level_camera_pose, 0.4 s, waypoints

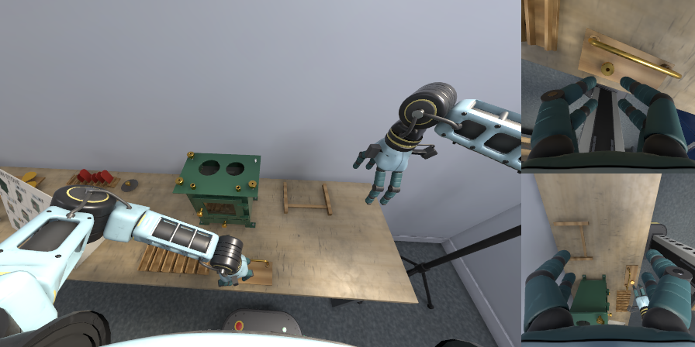R 294 401 308, -2 100 -1, -5 -1 -100, 101, tips 19 -59 131, 19 59 131, -19 59 131, -19 -59 131. L -82 692 141, 0 100 0, 96 1 28, 31, tips 19 24 131, 19 -23 131, -19 -23 131, -19 23 131. Base. Camera 783, 0 77 64, 100 0 0
R573600327498600499495499400101t500500500i500500500m500500500r500500500 L479673285500600500596501528031t500500500i500500500m500500500r500500500 B500500500

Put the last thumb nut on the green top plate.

R573600327498600499495499400102i500501500r500499500 L479689285500600500596500529030
